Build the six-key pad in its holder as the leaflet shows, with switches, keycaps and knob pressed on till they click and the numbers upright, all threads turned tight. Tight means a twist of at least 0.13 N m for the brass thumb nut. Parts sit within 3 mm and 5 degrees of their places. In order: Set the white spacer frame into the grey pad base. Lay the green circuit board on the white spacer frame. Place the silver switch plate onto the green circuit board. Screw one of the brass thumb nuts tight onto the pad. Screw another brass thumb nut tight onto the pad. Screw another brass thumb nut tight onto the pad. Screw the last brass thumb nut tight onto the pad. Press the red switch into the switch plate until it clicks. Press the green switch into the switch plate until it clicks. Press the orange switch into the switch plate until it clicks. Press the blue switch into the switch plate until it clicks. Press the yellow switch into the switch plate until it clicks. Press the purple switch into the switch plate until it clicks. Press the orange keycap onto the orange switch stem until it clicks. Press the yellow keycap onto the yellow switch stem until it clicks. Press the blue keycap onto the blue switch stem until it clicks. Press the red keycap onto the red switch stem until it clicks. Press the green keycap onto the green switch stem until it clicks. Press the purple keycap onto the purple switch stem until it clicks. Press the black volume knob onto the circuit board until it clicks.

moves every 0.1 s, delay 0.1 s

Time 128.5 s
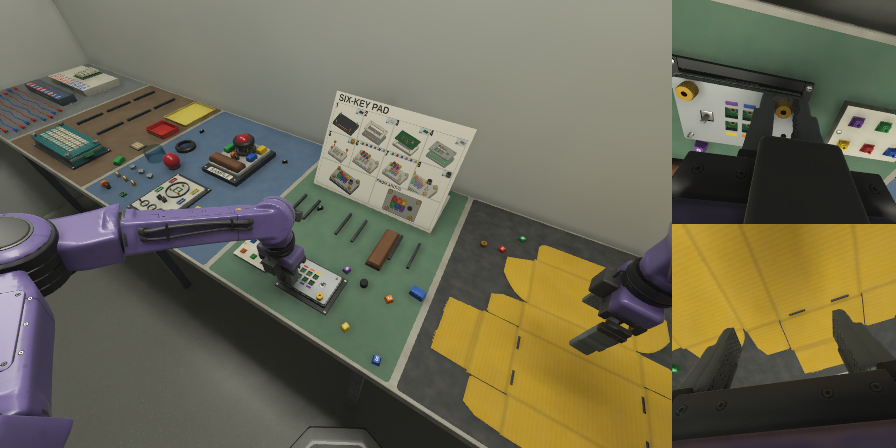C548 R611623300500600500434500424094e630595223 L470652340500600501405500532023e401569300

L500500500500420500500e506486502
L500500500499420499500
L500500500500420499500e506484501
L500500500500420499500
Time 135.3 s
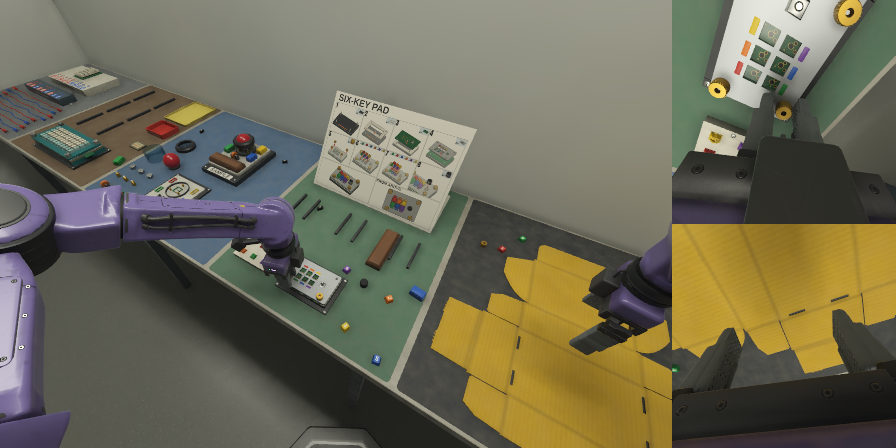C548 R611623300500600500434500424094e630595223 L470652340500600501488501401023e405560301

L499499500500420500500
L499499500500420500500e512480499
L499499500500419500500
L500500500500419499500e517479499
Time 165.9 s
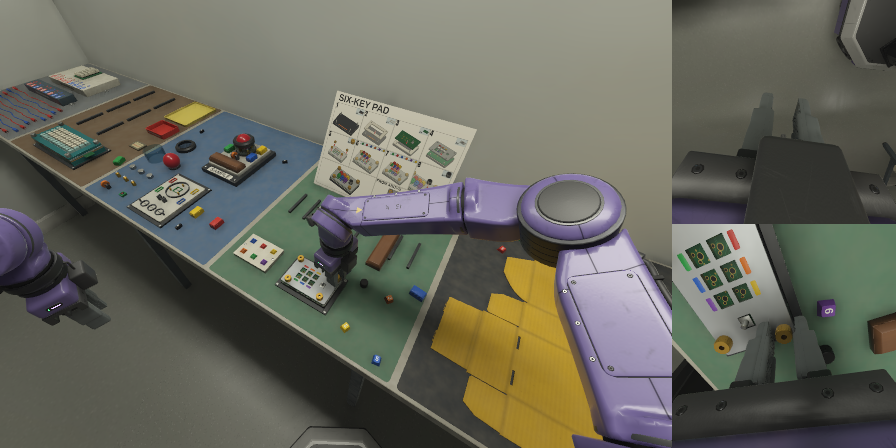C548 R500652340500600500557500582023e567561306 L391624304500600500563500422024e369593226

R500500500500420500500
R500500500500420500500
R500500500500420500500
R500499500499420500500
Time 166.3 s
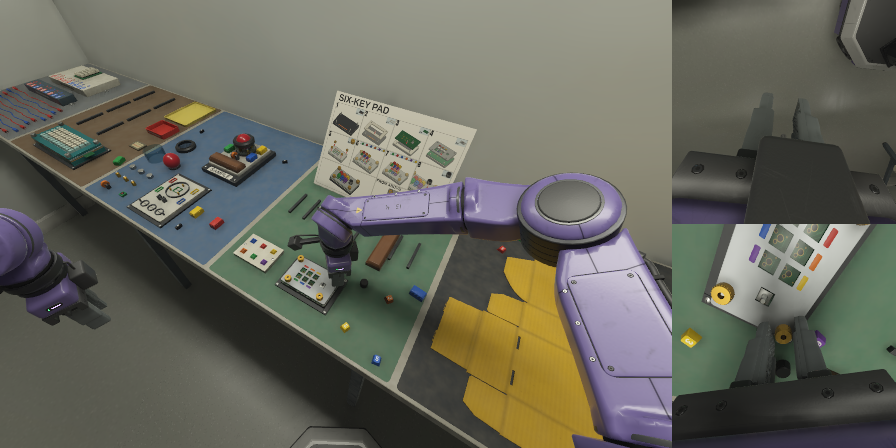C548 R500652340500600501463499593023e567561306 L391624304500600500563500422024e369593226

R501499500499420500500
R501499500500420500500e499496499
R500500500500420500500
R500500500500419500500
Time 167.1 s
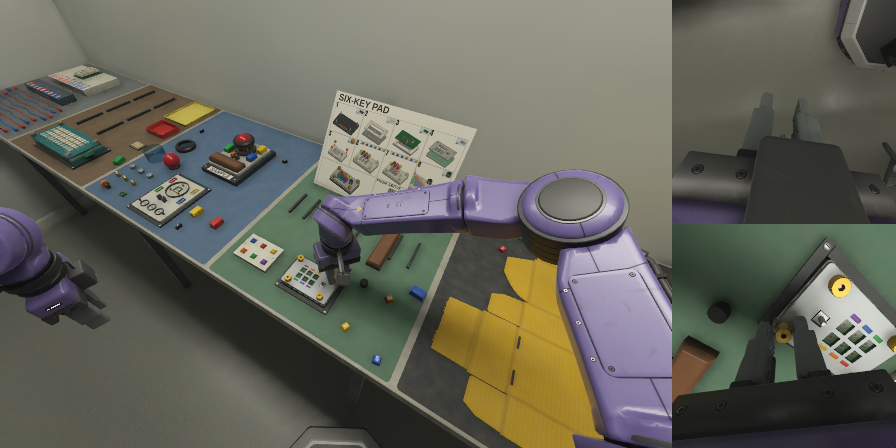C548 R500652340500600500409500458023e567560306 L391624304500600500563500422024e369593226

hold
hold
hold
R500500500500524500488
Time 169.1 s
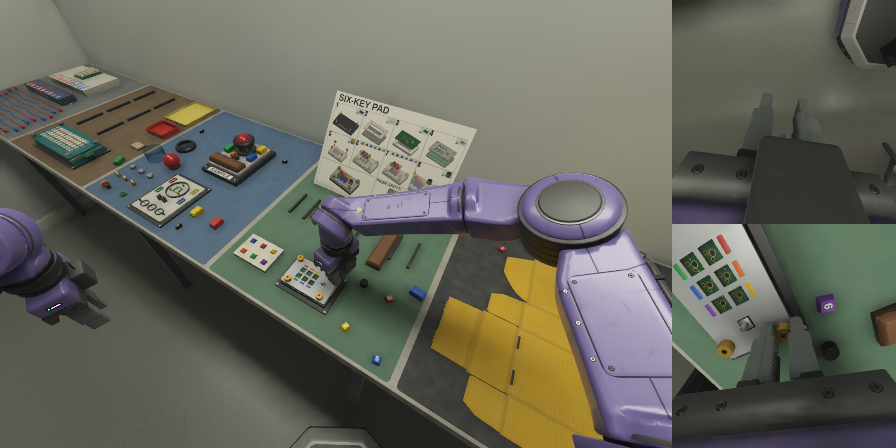C548 R500652340500600500586500551015e567561306 L391624304500600500563500422024e369593226

R500500500500580500500
R500500500500580500500
R500500500500580500500e500500500
R500500500500581500500
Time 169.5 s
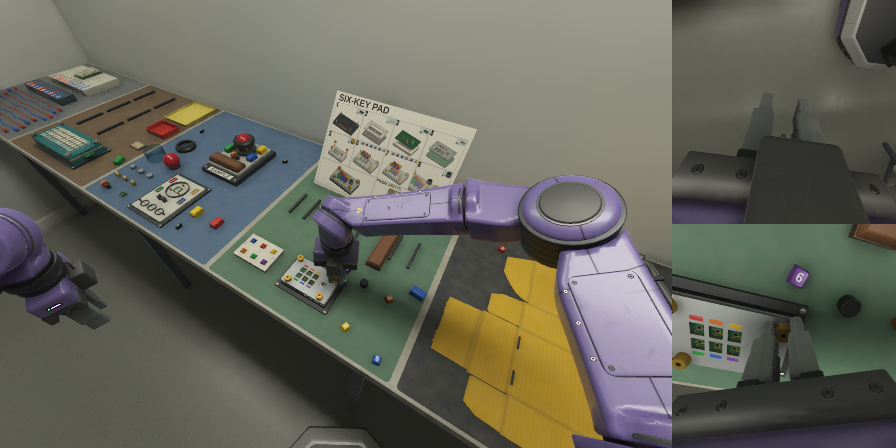C548 R500652340500600500594500466015e568562306 L391624304500600500563500422024e369593226

R501500500500581500500
R501500500500581500500
R501500500500580500500
R501500500500580500500
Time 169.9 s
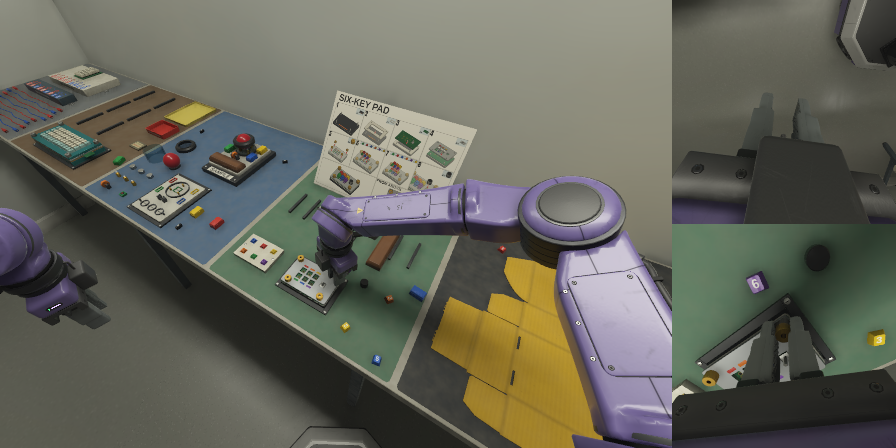C548 R500652340500600500544500410015e568562306 L391624304500600500563500422024e369593226

R501500500500576500500
R501500500500556500500
R501500500500529500510
R501500500500490500508
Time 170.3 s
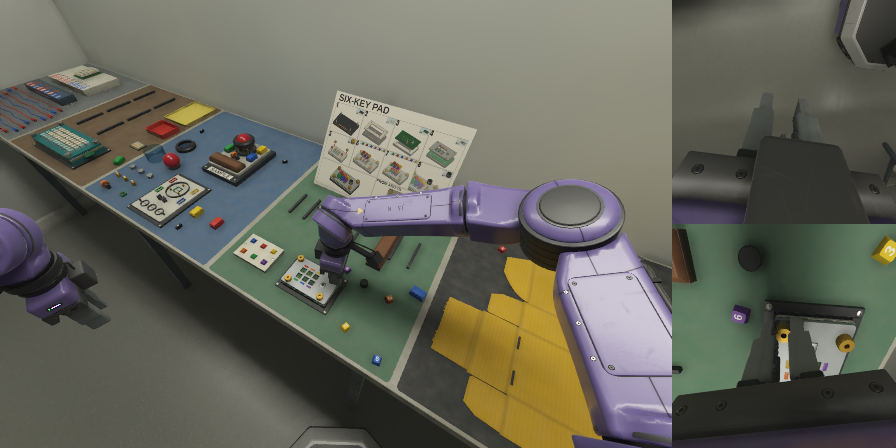C548 R500652340500600500465500406015e569563306 L391624304500600500563500422024e369593226

R500500500500457500500
R500500500500434500500
R500500500500424500500
R500500500500421500500
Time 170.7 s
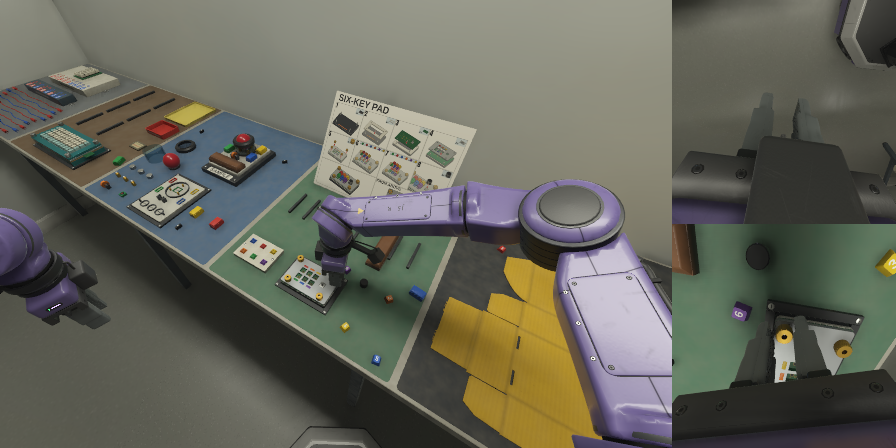C548 R500652340500600500491500400023e568563306 L391624304500600500563500422024e369593226

R500500499500420500500
R500499500500420500500
R500499500500420500500e497494499
R500499500500420500500
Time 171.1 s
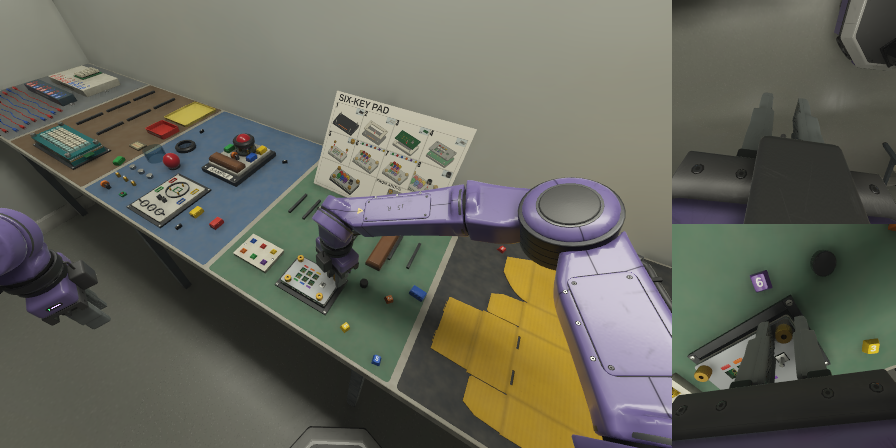C548 R500652340500600500578500437023e568562306 L391624304500600500563500422024e369593226

R500500500500419500500
R500500500500419500500
R500500500500419500500
R500500500500420500500
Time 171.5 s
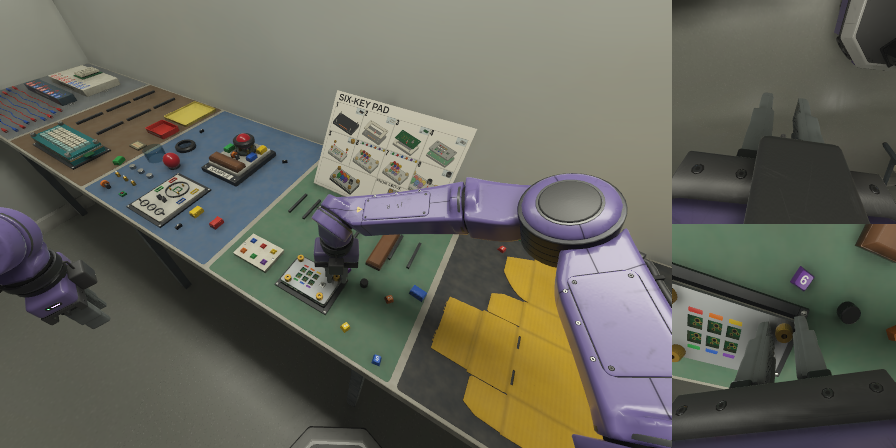C548 R500652340500600500598500519023e567561306 L391624304500600500563500422024e369593226

R500500500500420500500
R500500500500420500500
R500500500500420500500
R500500500500420500500
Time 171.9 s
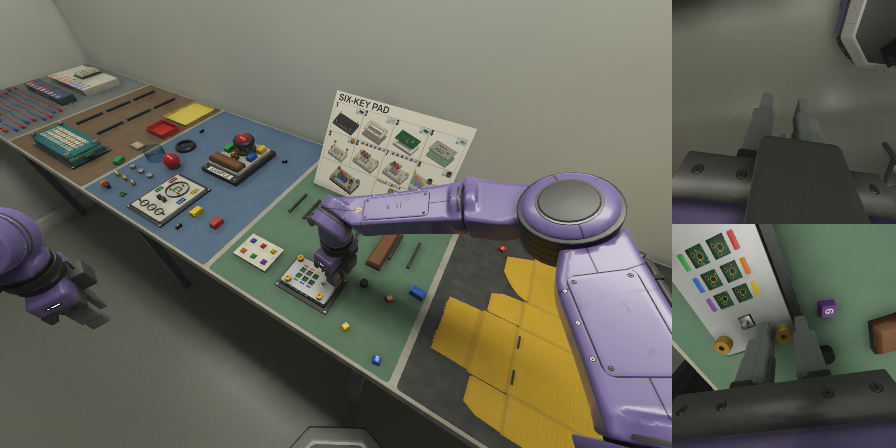C548 R500652340500600500548500588023e567561306 L391624304500600500563500422024e369593226

R500500500500420500500
R500500500500420500500
R501500500500419500500
R501500500500419500500
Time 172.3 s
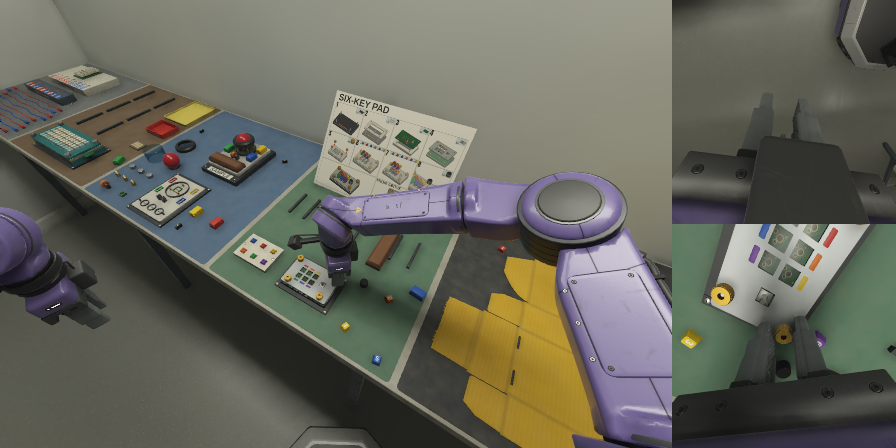C548 R500652340500600501464500593023e567560306 L391624304500600500563500422024e369593226

R501500500500420500500
R500499499500420500500
R500499499500420500500e497496500
R500500500500419499500
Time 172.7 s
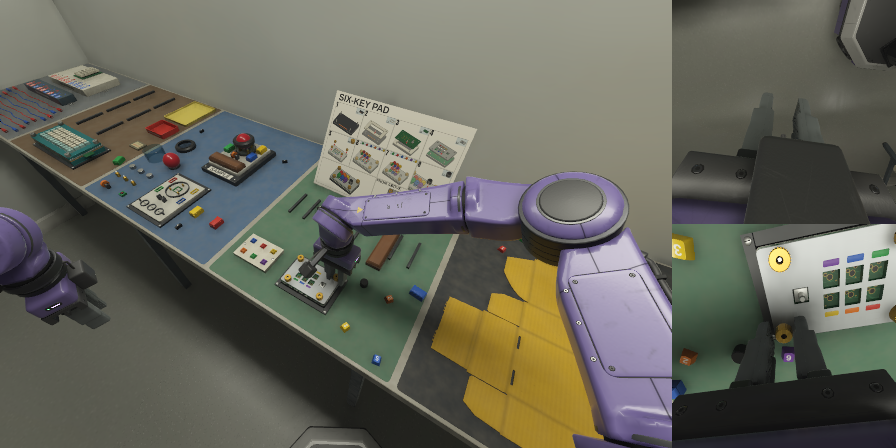C548 R500652340500600500405500532023e567560306 L391624304500600500563500422024e369593226

R500500500500423499500
R500500500500444500500
R500500500500468500500
hold
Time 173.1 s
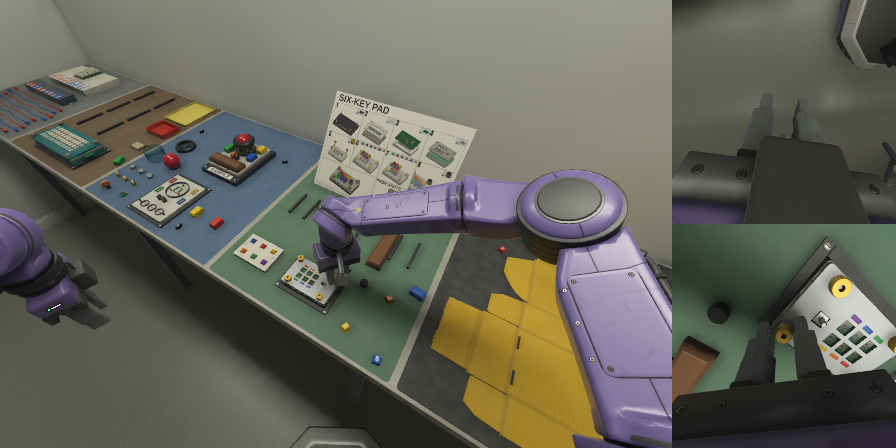C548 R500652340500600500407500462023e566560306 L391624304500600500563500422024e369593226

hold
hold
hold
R500500500500524500488
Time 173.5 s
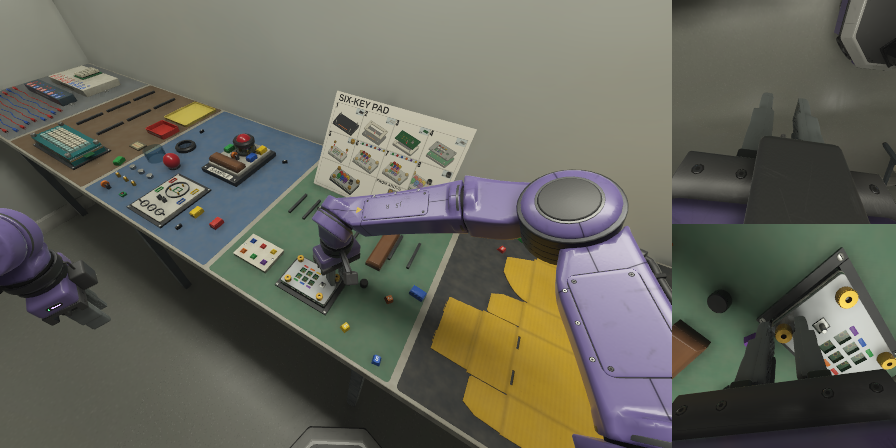C548 R500652340500600501412500452023e566560306 L391624304500600500563500422024e369593226

R500500500500549500500
R500500500500569500500
R500500500500576500500
R500500500500579500500
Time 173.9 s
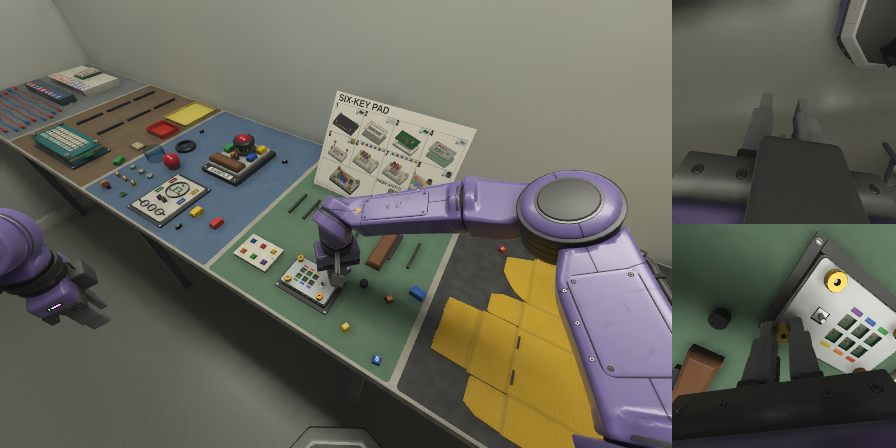C548 R500652340500600500400500499016e566560306 L391624304500600500563500422024e369593226

R500500500500580500494
R500500500500580500500e499500500
R500500500500580500500
R500500500500580500500
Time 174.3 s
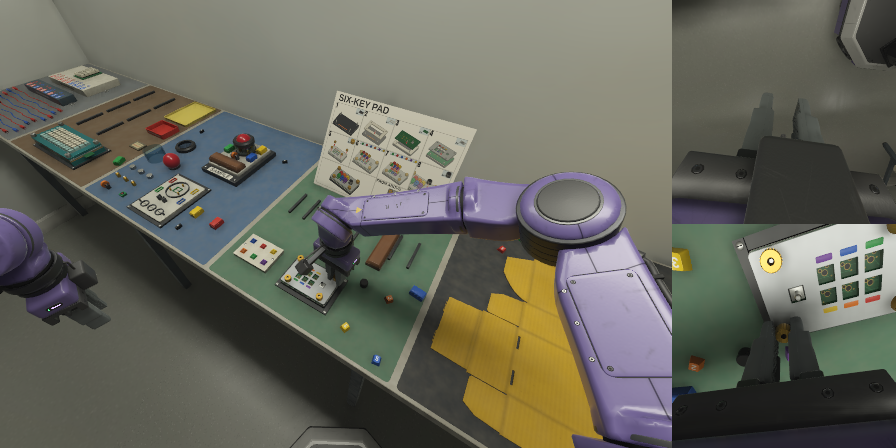C548 R500652340500600500427500568015e567560306 L391624304500600500563500422024e369593226

R500500500500580500500
R500500500500580500500
R500500500500580500500
R500500500500581500500
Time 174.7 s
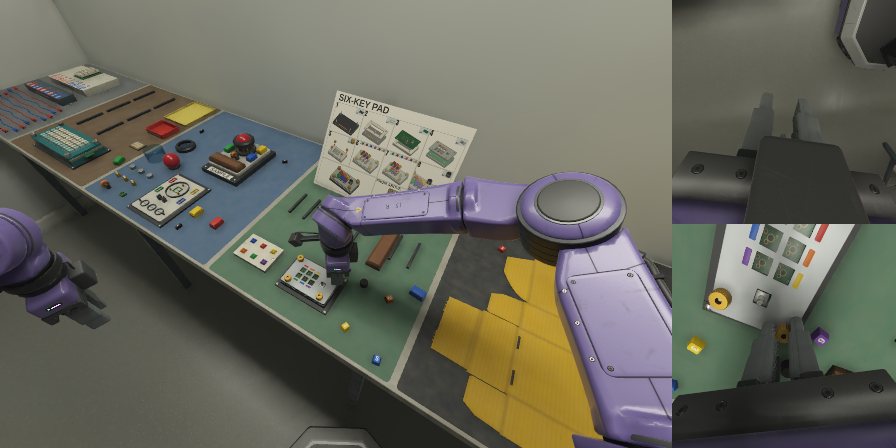C548 R500652340500600500505500600015e567561306 L391624304500600500563500422024e369593226

R500500500500581500500e499499500
R500500500500581500500
R500500500500580500500
R500500500500580500500
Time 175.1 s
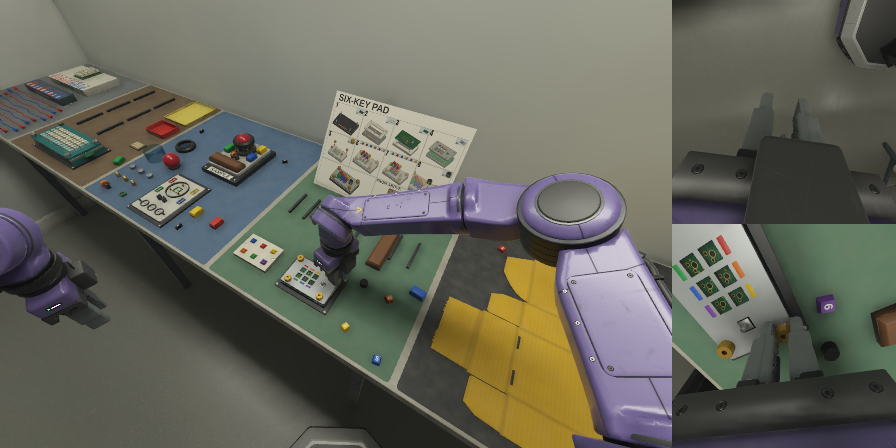C548 R500652340500600500586500551015e567561306 L391624304500600500563500422024e369593227

R500500500500580500500
R500500500500580500500
R500500500500580500500
R500500500500580500500
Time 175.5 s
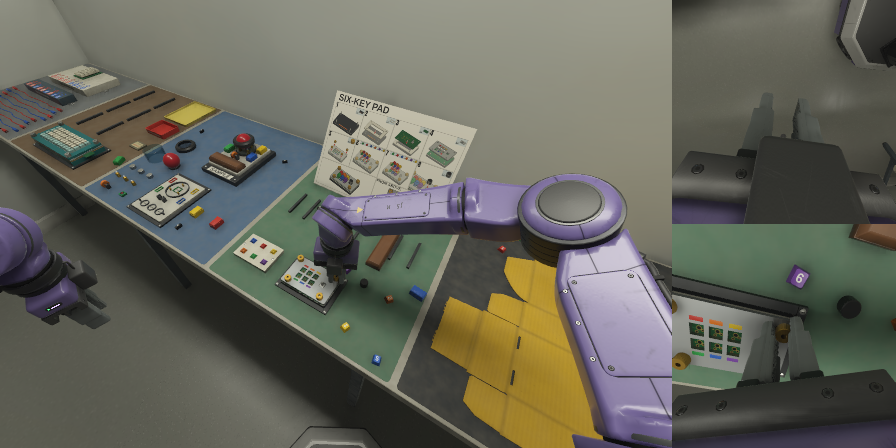C548 R500652340500600500594500467015e568561306 L391624304500600500563500422024e369593226

R500500500500580500500
R500500500500580500500
R500500500500581500500
R500500500500581500500
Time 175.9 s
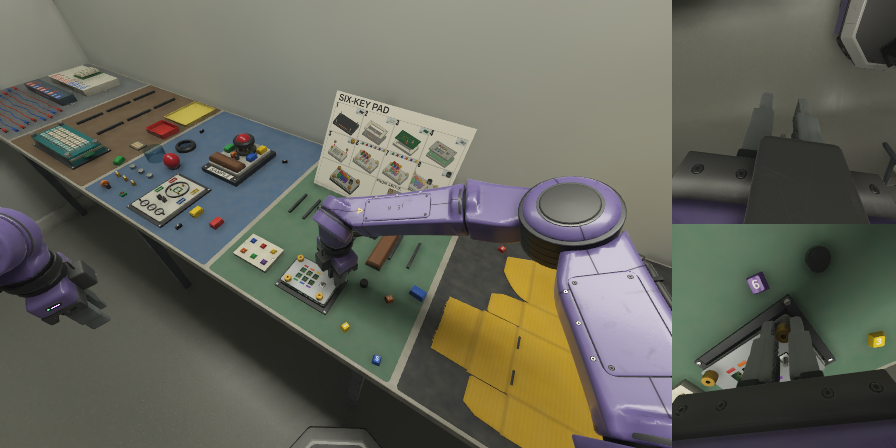C548 R500652340500600500535500406015e568563306 L391624304500600500563500422024e369593226

R500500500500577500500e500500500
R500500500500556500500
R500500500500528500510
R500500500500489500508
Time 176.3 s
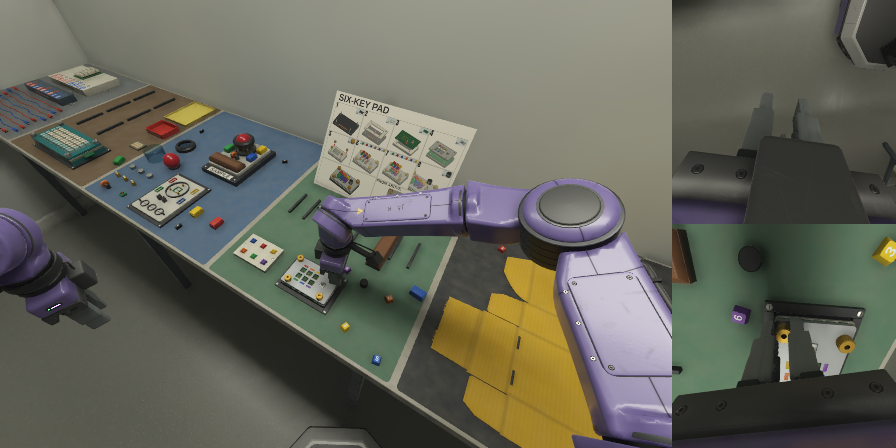C548 R500652340500600500465500406015e568563306 L391624304500600500563500422024e369593226

R501500500500456500500
R501500500500434500500
R501500500500424500500
R500500500500421500500
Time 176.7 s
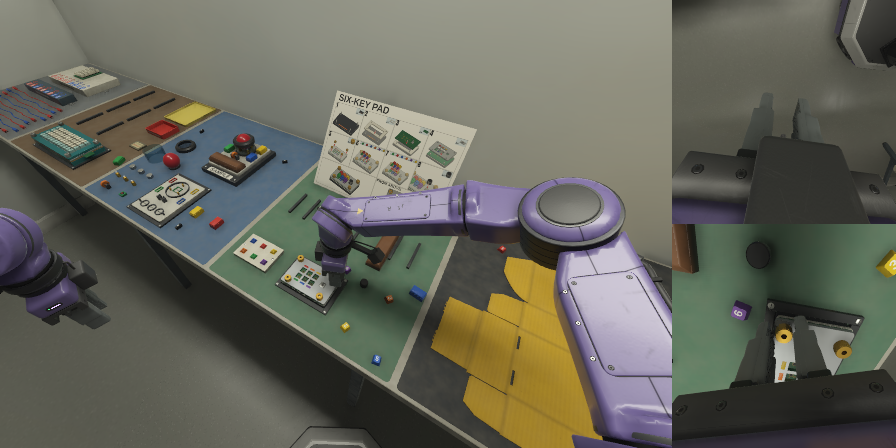C548 R500652340500600500503500400023e568562306 L391624304500600500563500422024e369593226

R500499500500420500500
R500499500500420500500
R500499500500420500500
R500500499500420500500
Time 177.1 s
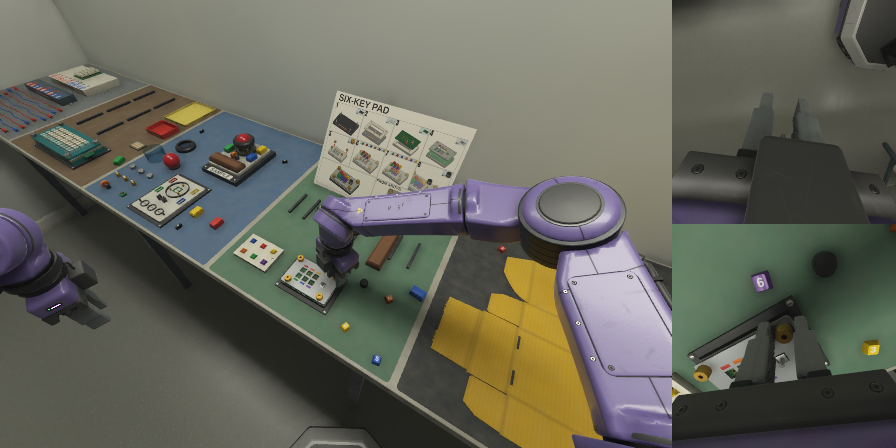C548 R500652340500600500578500438023e568562306 L391624304500600500563500422024e369593226

R500500500500420500500
R500500500500420500500
R500500500500420500500
R500500500500420500500
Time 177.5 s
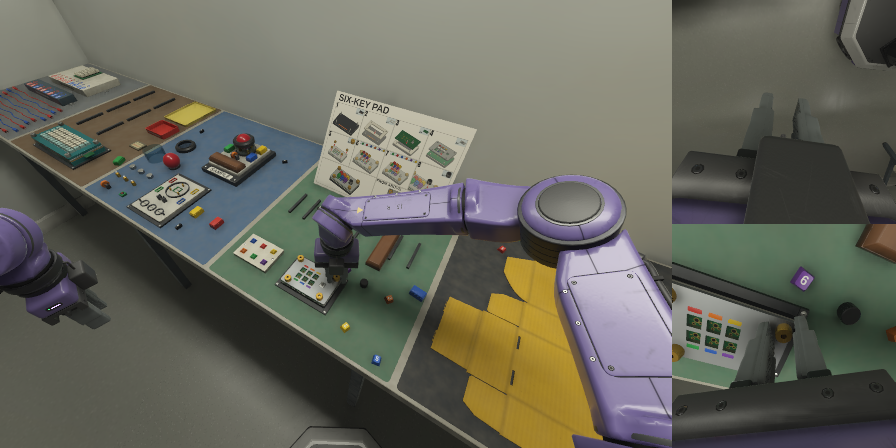C548 R500652340500600500598500520023e567561306 L391624304500600500563500422024e369593226

R500500500500419500500
R500500500500419500500
R500500500500419500500
R500500500500420500500
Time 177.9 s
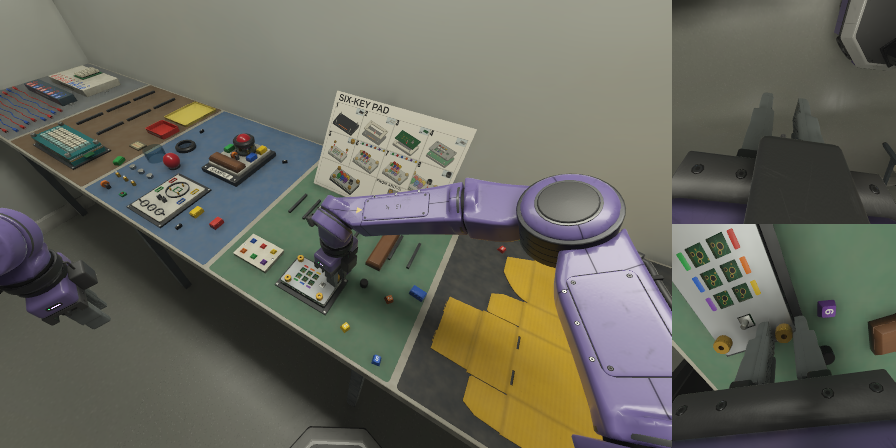C548 R500652340500600500547500588023e567561306 L391624304500600500563500422024e369593226

R500500500500420500500
R500500500500420500500
R500500500500420500500e498495499
R500500500500420500500
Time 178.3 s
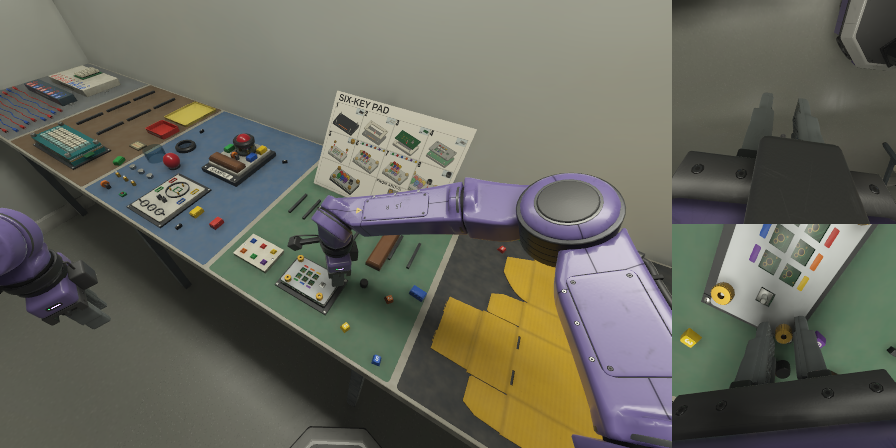C548 R500652340500600500463500593023e567561306 L391624304500600500563500422024e369593226

R501500500500420500500
R501500500500420500500
R501500499500420500500
R500500500500419500500
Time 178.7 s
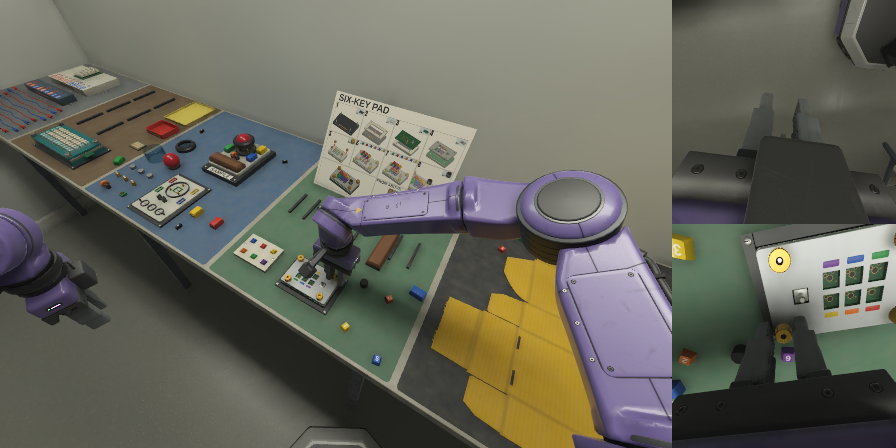C548 R500652340500600501405500531023e567560306 L391624304500600500563500422024e369593226

R500500500500423500500
R500500500500444499500
R500500500500468499500
hold
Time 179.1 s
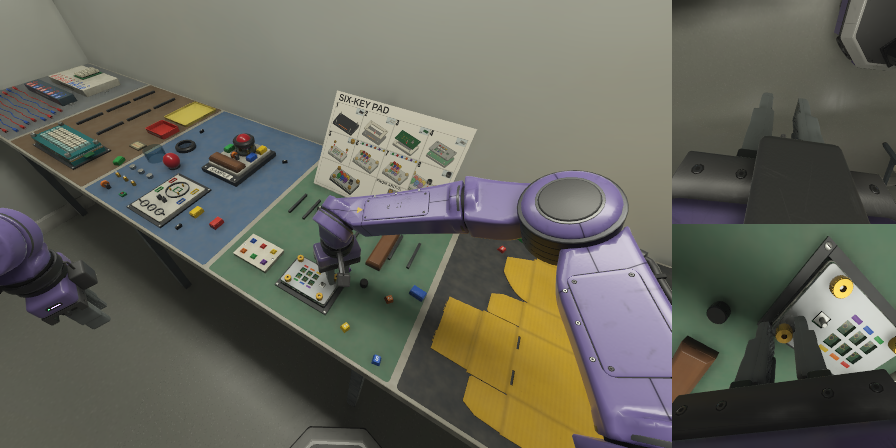C548 R500652340500600500408500462023e567560306 L391624304500600500563500422024e369593226

hold
hold
hold
R500500499500524500488
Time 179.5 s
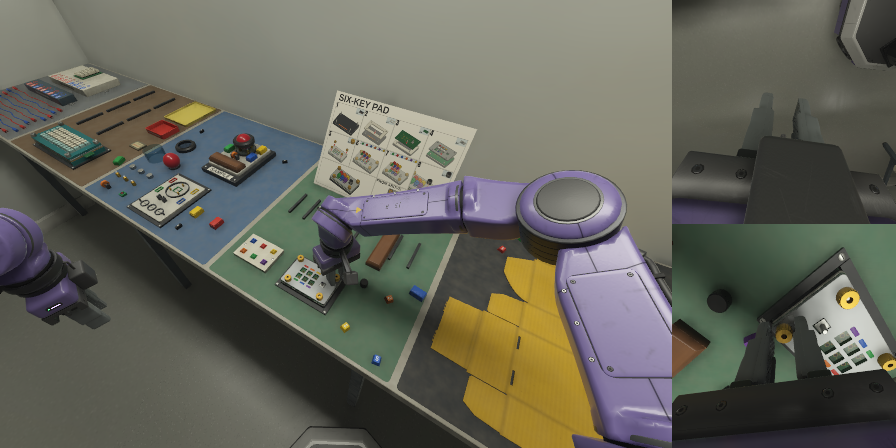C548 R500652340500600500413500451023e566560306 L391624304500600500563500422024e369593226

R500500499500548500500
R500500499500569501500
R500500500500577501500
R500500500500579501494e500499500
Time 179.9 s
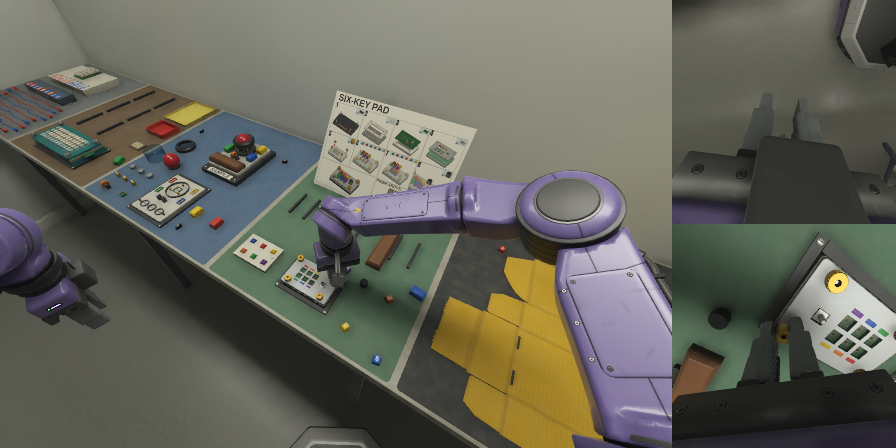C548 R500652340500600500401500488016e566560306 L391624304500600500563500422024e369593226

R500500500500580500500
R500500500500580500500
R500500500500580500500
R500500500500580500500
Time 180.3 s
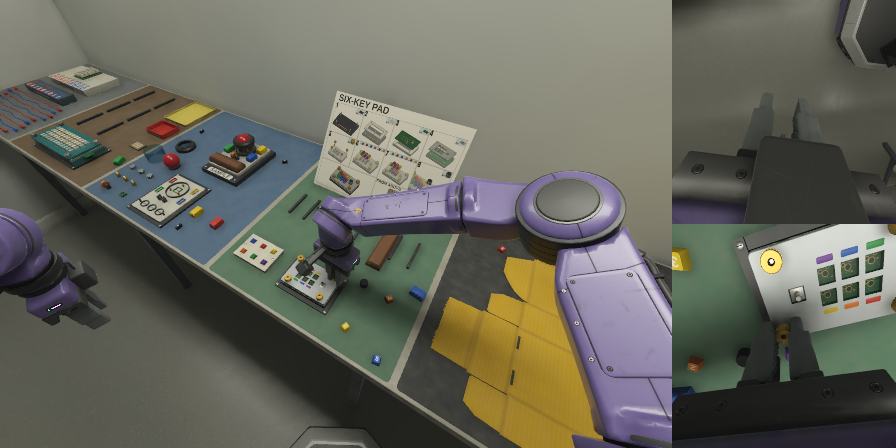C548 R500652340500600500434500575015e566560306 L391624304500600500563500422024e369593226

R500500500500580500500
R500500500500581500500
R500500500500581500500
R500500500500581500500
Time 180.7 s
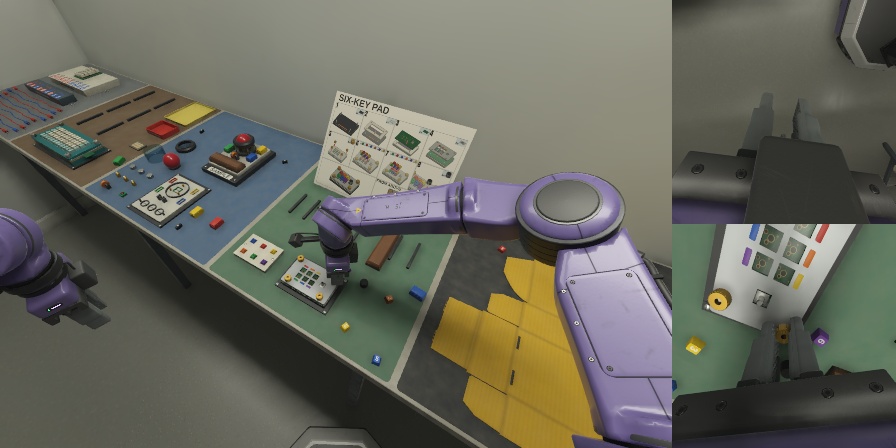C548 R500653340500600500516500599015e567561306 L391624304500600500563500422024e369593226

R500500500500580500500
R500500500500580500500e500500500
R500500500500580500500
R500500500500580500500
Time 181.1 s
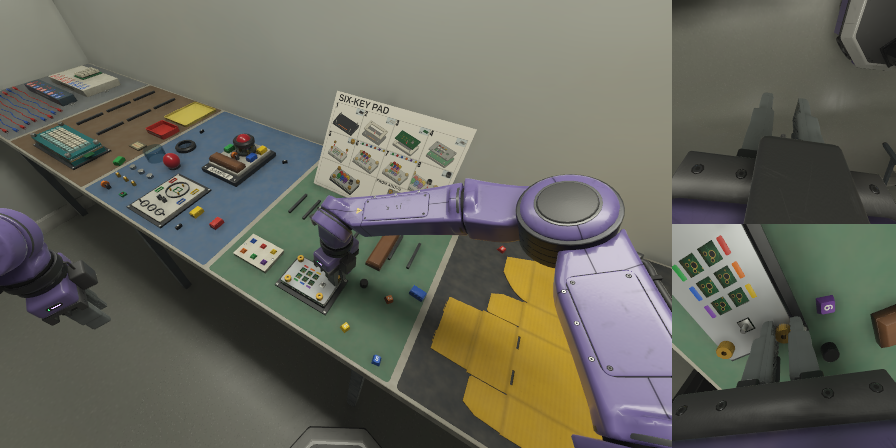C548 R500653340500600500586500551015e567561306 L391624304500600500563500422024e369593226

R500500500500581500500
R500500500500581500500
R500500500500581500500
R500500500500580500500
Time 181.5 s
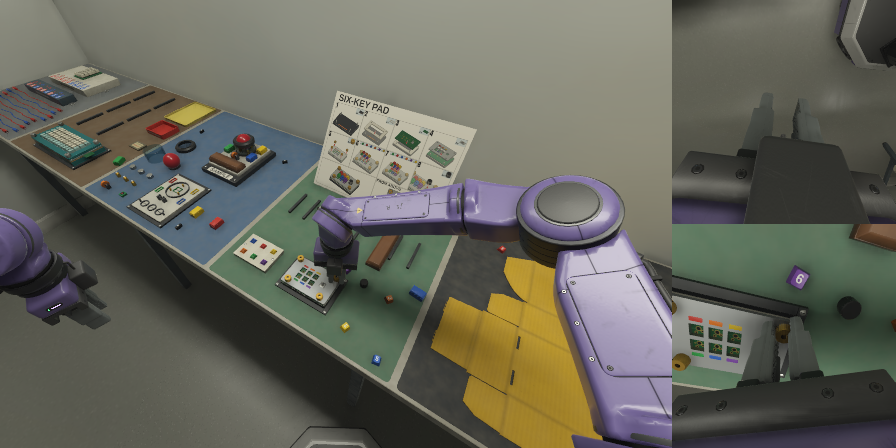C548 R500653340500600500594500466015e568562306 L391624304500600500563500422024e369593226

R500500500500580500500
R500500500500580500500e500500500
R500500500500580500500
R500500500500580500500
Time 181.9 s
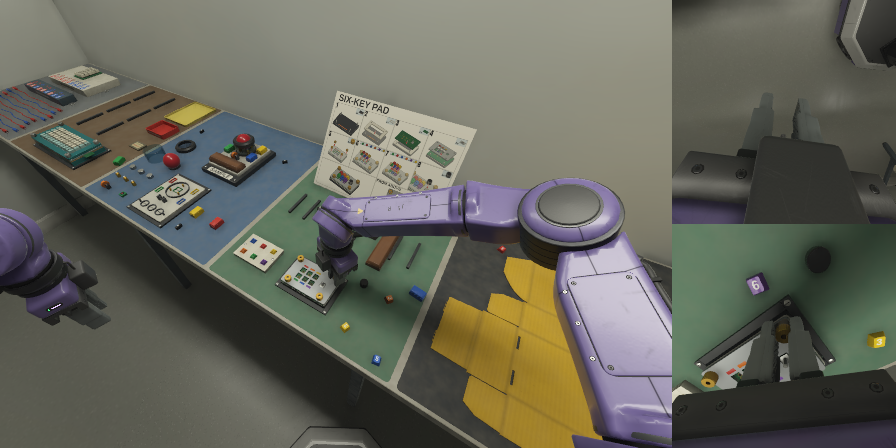C548 R500653340500600500535500406015e568563306 L391624304500600500563500422024e369593226

R500500500500577500500
R500500500500556500500
R500500500500529500510
R500500500500489500508
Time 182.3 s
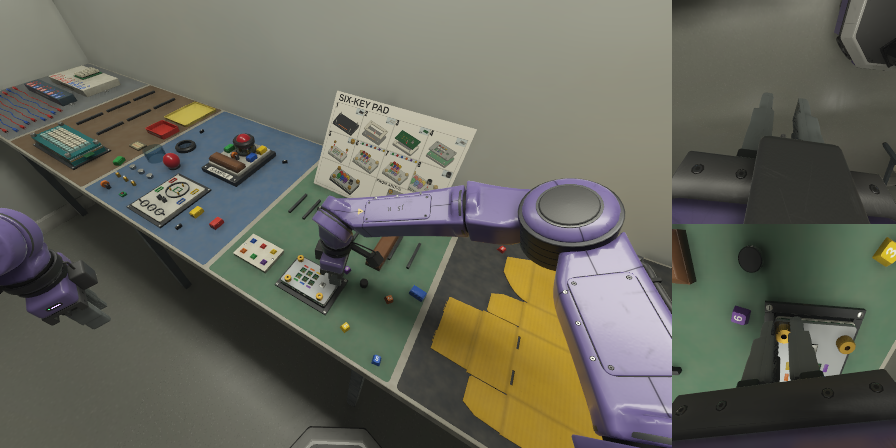C548 R500653340500600500461500408018e568563306 L391624304500600500563500422024e369593226

R500500500500456500500
R500500500500433500500
R500500500500423500500
R500500500500420500500
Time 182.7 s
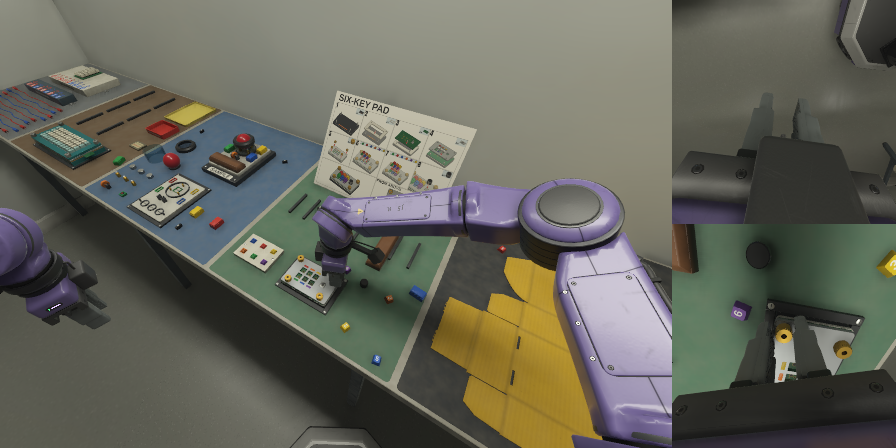C548 R500653340500600500503500400023e568563306 L391624304500600500563500422024e369593226

R500499500500419500500
R500499500500418500500
R500499499500418500500
R500500499500418500500
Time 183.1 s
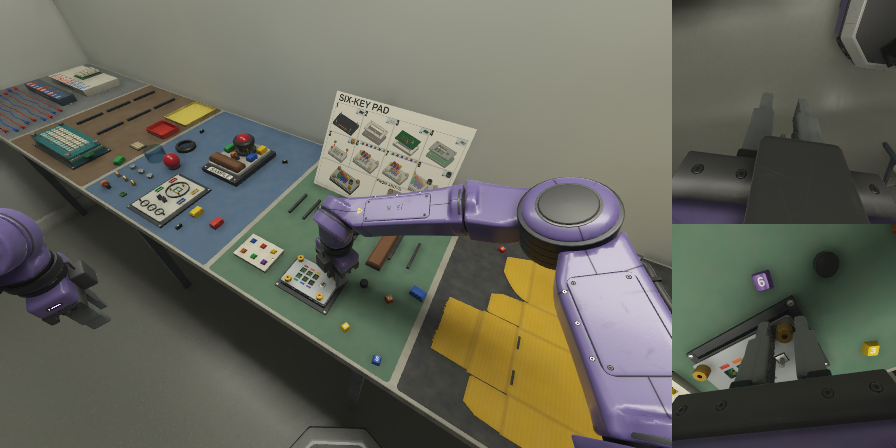C548 R500652340500600500572500431023e568562306 L391624304500600500563500422024e369593226

R500500499500419500500
R500500500500419500500
R500500500500418500500
R501500500500418500500
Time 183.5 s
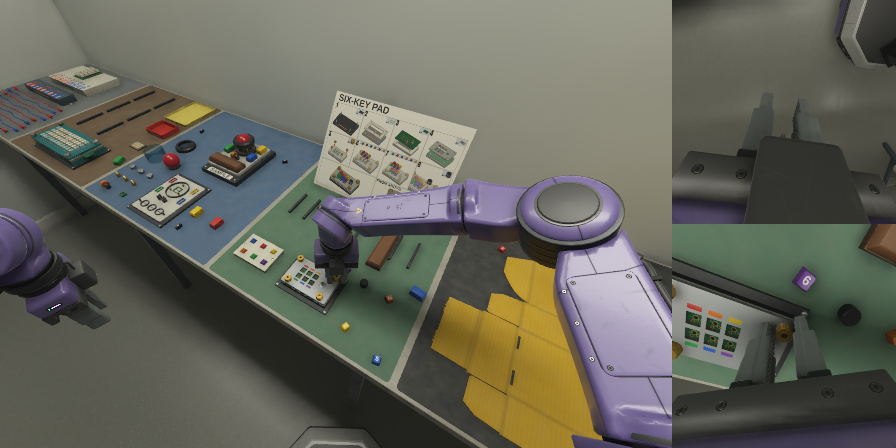C548 R500652340500600500597500523023e567562306 L391624304500600500563500422024e369593226

R501500500500418500500e498495499
R501500500500418500500
R500500500500418500500
R500500500500419500500
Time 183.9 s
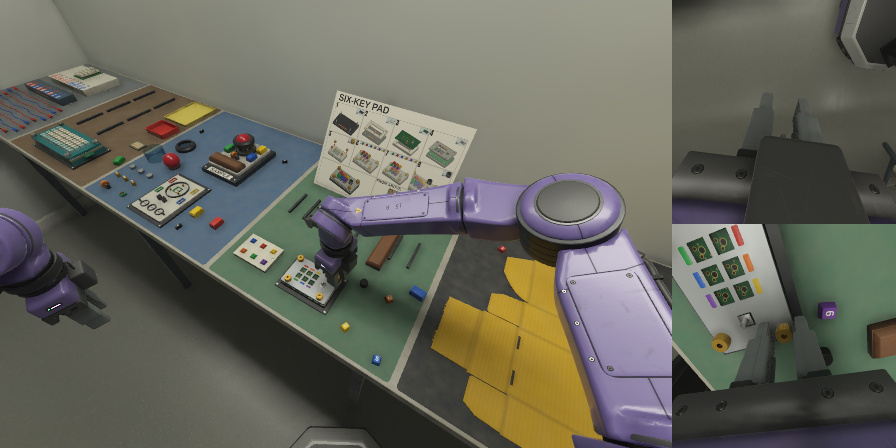C548 R500652340500600500543500590023e567560306 L391624304500600500563500422024e369593226

R500500500500419500500
R500500500500419500500
R500499500500418500500
R500499500499418500500
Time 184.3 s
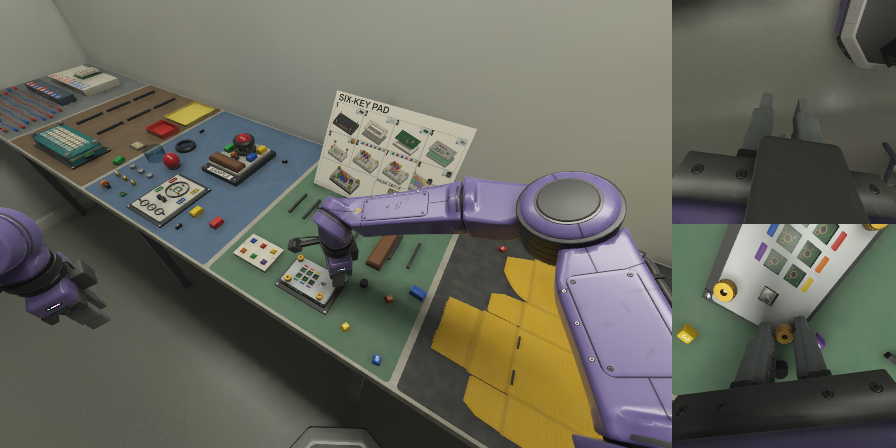C548 R500652340500600501457500590023e567560306 L391624304500600500563500422024e369593226

R500500500499422500500
R500500500500443500500
R500500500500467500500
hold
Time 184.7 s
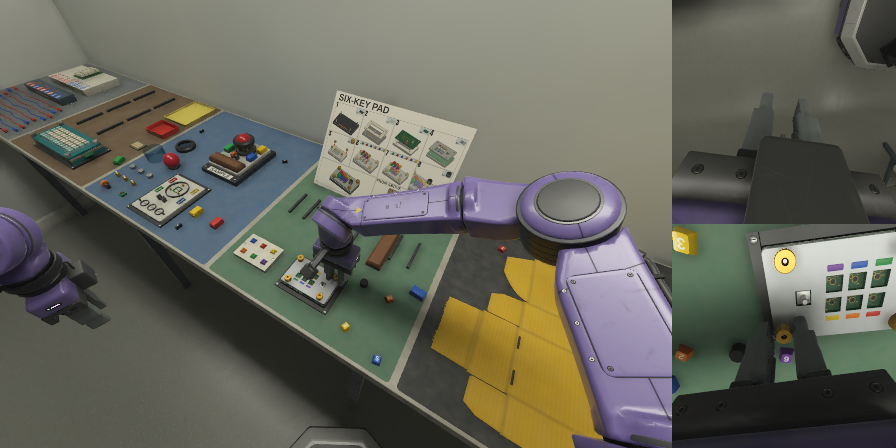C548 R500652340500600500406500535023e567560306 L391624304500600500563500422024e369593226

hold
hold
hold
R500500500500523500486
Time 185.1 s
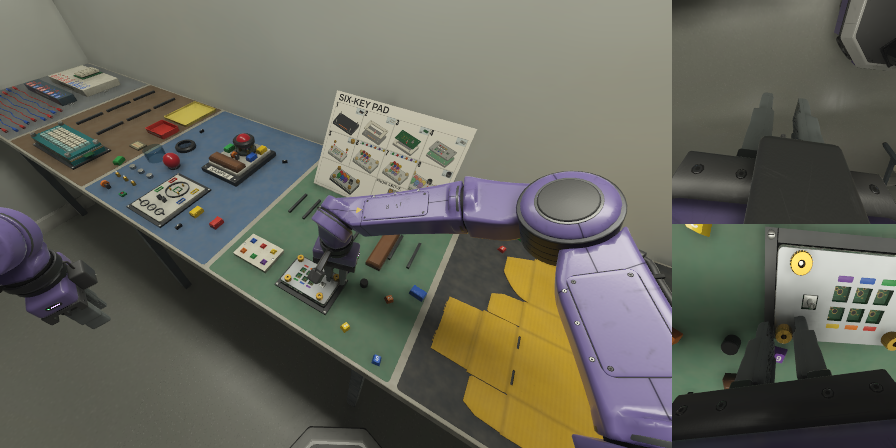C548 R500652340500600500404500528023e567560306 L391624304500600500563500422024e369593226

R500500500500546500500
R500500500500564500500e499499500
R500500500500571500500
R500500500500574500500
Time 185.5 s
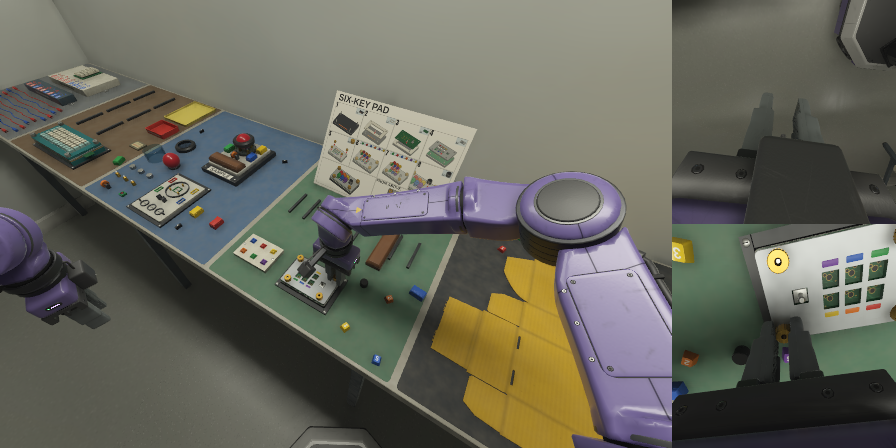C548 R500652340500600500427500568015e566560306 L391624304500600500563500422024e369593226

R501500500500575500500
R501500500500575500500
R501500500500575500500
R501500500500575500500
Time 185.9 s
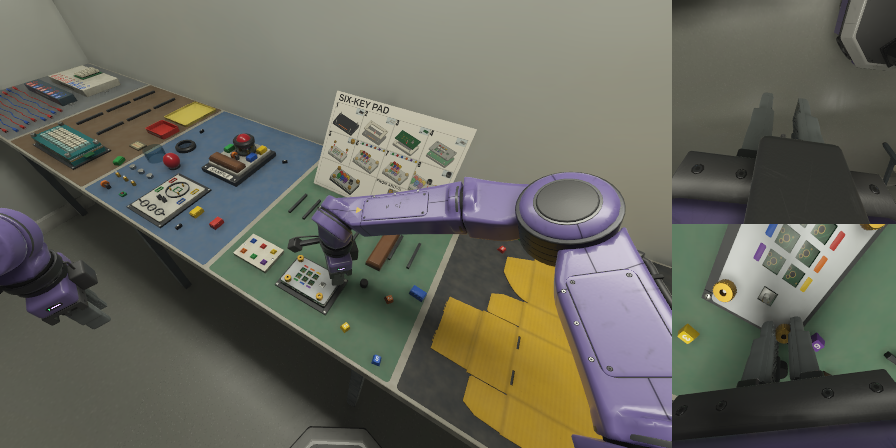C548 R500652340500600500499500600015e567561306 L391624304500600500563500422024e369593226

R501500500500575500500
R501500500500575500500e499499500
R500500499500575500500
R500500499500575500500
